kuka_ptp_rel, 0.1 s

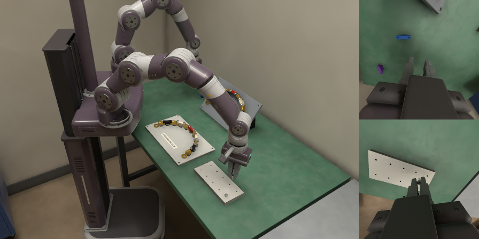R joints 23 41 22 73 -1 43 -82, 500 -379 934, 1 -1 -100, 86 -51 1, 10. L joints 16 15 34 102 0 29 -69, 393 285 955, -1 0 -100, -80 -60 0, 26. Torso joints 745. Base. Camera 267 -1169 1753, 4 81 -59, 100 -4 1

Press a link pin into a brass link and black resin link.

R: PTP_REL {A1 -2.42, A2 -4.08, A3 2.21, A4 4.90, A5 -0.04, A6 -3.01, A7 2.46}
R: GRIP(0.0)
